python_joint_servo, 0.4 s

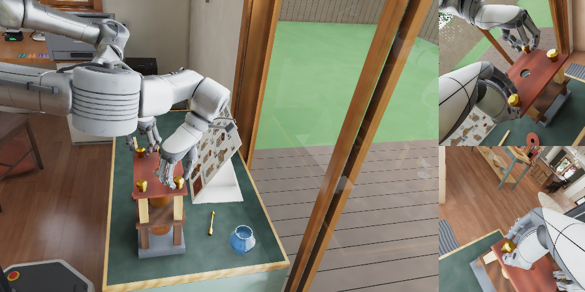R joints 82 37 -88 83 111 -104 -147, 605 -179 288, 0 1 -100, -88 -48 0, 31, tips 15 28 134, 25 74 135, 7 74 135, -11 44 71. L joints 63 34 -84 128 26 -84 88, 510 -33 289, -1 -1 -100, -93 37 1, 31, tips 15 -27 134, 25 -74 135, 7 -74 135, -11 -44 71. Torso joints 924. Base. Camera 518 -844 866, 23 79 -57, 97 -21 9
right.servo_j([1.432, 0.649, -1.532, 1.449, 1.934, -1.815, -2.574])
right.gripper.move(0.031)
right.move_thumb(0.015, 0.028, 0.134)
right.move_index(0.025, 0.074, 0.135)
right.move_middle(0.007, 0.074, 0.135)
right.move_ring(-0.011, 0.044, 0.071)
left.servo_j([1.096, 0.599, -1.462, 2.226, 0.454, -1.460, 1.528])
left.gripper.move(0.031)
left.move_thumb(0.015, -0.027, 0.134)
left.move_index(0.025, -0.074, 0.135)
left.move_middle(0.007, -0.074, 0.135)
left.move_ring(-0.011, -0.044, 0.071)
torso.move(0.924)
base.move(0.000, 0.000, 0.000)

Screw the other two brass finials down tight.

right.servo_j([1.452, 0.643, -1.570, 1.510, 1.857, -1.826, -2.693])
right.move_index(0.025, 0.075, 0.135)
left.servo_j([1.082, 0.527, -1.449, 2.210, 0.441, -1.651, 1.681])
left.move_ring(-0.011, -0.044, 0.070)
